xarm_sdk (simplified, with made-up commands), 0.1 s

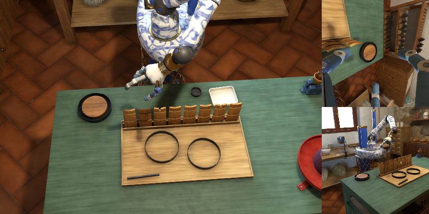R 469 -151 301, 3 -72 -69, -54 -60 60, 102, tips 0 -62 147, 50 29 147, -50 29 147. Base. Camera 1311 -118 1442, -54 4 -84, 8 100 0
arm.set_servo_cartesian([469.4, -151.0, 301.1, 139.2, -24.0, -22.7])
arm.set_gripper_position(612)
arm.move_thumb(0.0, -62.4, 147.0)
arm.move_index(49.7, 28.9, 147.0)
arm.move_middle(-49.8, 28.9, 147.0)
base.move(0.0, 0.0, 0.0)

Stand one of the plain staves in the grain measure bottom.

arm.set_servo_cartesian([471.4, -151.2, 295.9, 139.2, -24.0, -22.7])
arm.set_gripper_position(508)
arm.move_thumb(0.0, -54.4, 147.0)
arm.move_index(40.7, 22.9, 147.0)
arm.move_middle(-40.8, 22.9, 147.0)
base.move(-0.1, -0.1, 0.0)
